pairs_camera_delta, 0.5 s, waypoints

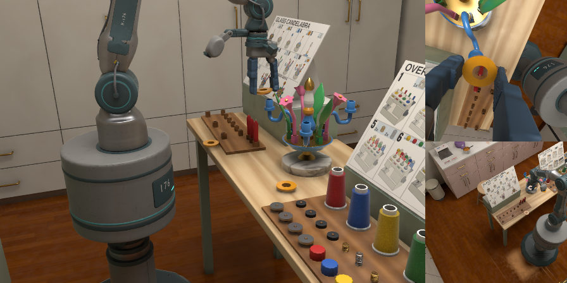R 131 -159 1358, 0 95 30, -95 9 -29, 54. Base. Camera 1330, -5 -93 -36

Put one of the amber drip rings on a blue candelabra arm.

position x=+11 y=+2 z=+20 rotation rx=-0.8 ry=-2.4 rz=+1.5 grip=-9 | base forward=+0 left=+0 turn_left=+0.0
